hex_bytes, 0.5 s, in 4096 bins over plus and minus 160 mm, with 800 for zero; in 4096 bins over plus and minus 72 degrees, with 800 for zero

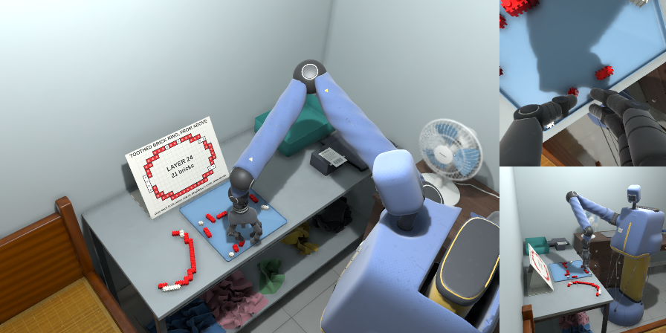R 36 1494 1149, 14 99 1, 99 -14 6, 21, tips 0 -21 176, 15 22 178, -15 22 178. Base. Camera 2320, 2 69 72, 100 -3 0

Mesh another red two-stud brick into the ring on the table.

8437CD7A683B807801D018007E980F800800800800800800800800800
